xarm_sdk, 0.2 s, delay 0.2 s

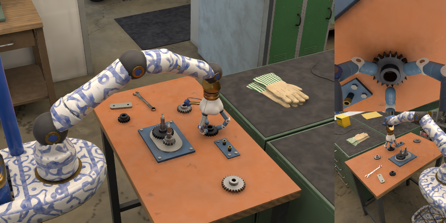R 654 19 15, 1 0 -100, 88 48 0, 45, tips 0 -31 133, 27 15 132, -27 16 132. Base. Camera -28 -1233 1078, 31 76 -57, 92 -39 -2
arm.set_servo_cartesian([654.3, 19.2, 15.4, 179.8, 0.3, 118.7])
arm.set_gripper_position(272)
arm.move_thumb(0.0, -30.5, 132.8)
arm.move_index(26.6, 15.3, 132.2)
arm.move_middle(-26.6, 15.7, 132.4)
base.move(0.0, 0.0, 0.0)

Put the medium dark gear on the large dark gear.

arm.set_servo_cartesian([654.5, 18.4, 14.3, 179.8, 0.3, 118.7])
arm.set_gripper_position(245)
arm.move_thumb(0.0, -28.6, 132.8)
arm.move_index(23.6, 13.8, 132.2)
arm.move_middle(-23.6, 13.2, 132.4)
